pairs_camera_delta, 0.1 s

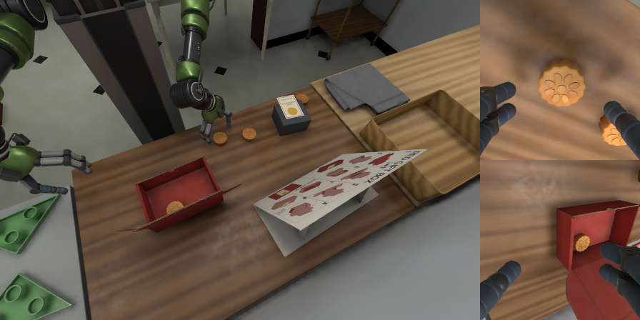R -429 48 551, 47 37 80, 75 -64 -15, 77, tips 0 -48 145, 12 47 146, -12 46 147. L -79 -105 817, 9 57 82, 68 -64 36, 86, tips 0 53 146, 12 -51 146, -12 -51 147. Base. Camera 736, 3 -47 -88

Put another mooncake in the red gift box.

R: position x=+0 y=+0 z=+0 grip=+1 thumb thumb_x=+0 thumb_y=+0 thumb_z=+0 index index_x=+0 index_y=+0 index_z=+0 middle middle_x=+0 middle_y=+1 middle_z=+0 | L: position x=-1 y=+14 z=+25 rotation rx=-0.1 ry=+0.0 rz=+0.0 grip=-8 thumb thumb_x=+0 thumb_y=-4 thumb_z=-1 index index_x=+0 index_y=+5 index_z=+0 middle middle_x=+0 middle_y=+4 middle_z=-1 | base forward=+0 left=+0 turn_left=+0.0
